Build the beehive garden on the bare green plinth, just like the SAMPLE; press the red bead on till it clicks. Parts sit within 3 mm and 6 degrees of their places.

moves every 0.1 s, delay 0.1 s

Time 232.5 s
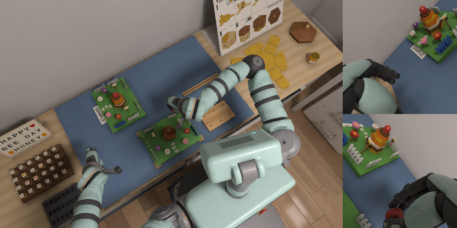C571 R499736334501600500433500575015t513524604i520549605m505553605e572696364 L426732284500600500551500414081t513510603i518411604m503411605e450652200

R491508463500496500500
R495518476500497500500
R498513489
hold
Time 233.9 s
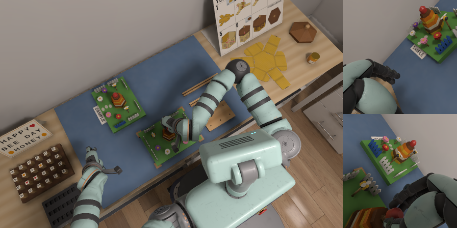C571 R494740318500600499428501570015t513524604i520549605m505553605e559695359 L426732284500600500551500414081t513510603i518411604m503411605e450652199

R500502499498500496500e497506499
R498506498497500493500
R499506499498500495500
R501505499
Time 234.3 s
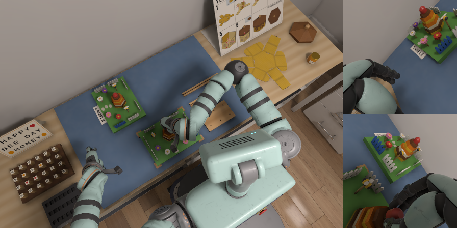C571 R493742317506600497429506570015t513524604i520549605m505553605e558696358 L426732284500600500551500414081t513510603i518411604m503411605e450652199

hold
R502500500
hold
hold
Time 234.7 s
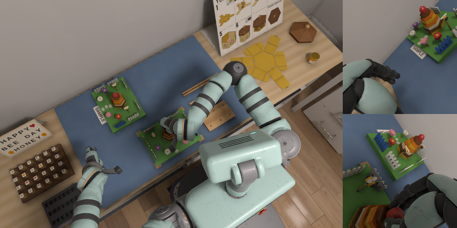C571 R493744317508600496429508570014t513524604i520549605m505553605e557697358 L426732284500600500551500414081t513510603i518411604m503411605e450652199

R501494500
R501490500
hold
hold
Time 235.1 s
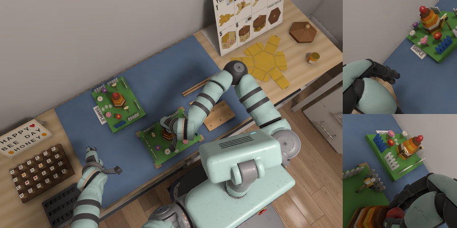C571 R493742317507600496429508570014t513524604i520549605m505553605e557696358 L426732284500600500551500414081t513510603i518411604m503411605e450652199

R501498499
hold
hold
R502500499503500505500
R503502498505500509500
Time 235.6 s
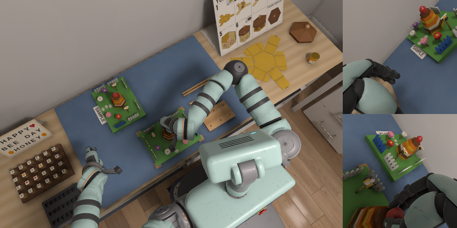C571 R493742317506600497429507570014t513524604i520549605m505553605e557696358 L426732284500600500551500414081t513510603i518411604m503411605e450652199

R503503498504500506500
R502504499
R502503500
hold
